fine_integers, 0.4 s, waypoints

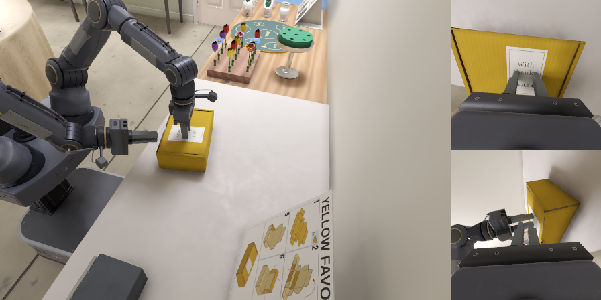R 506 6 120, 83 52 -20, -20 -5 -98, 8. L 578 92 88, 0 0 -100, 19 -98 0, 30. Base. Camera 840 -496 686, -14 67 -73, 96 26 6
50624,562,11996,-15637,9345,-6767,843,57848,9213,8839,-31252,-3005,-66,2971,0,0,0

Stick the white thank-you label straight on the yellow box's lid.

50649,579,11957,-15570,9471,-6778,921,57616,9201,9237,-31251,-2961,-133,2989,-21,-8,0
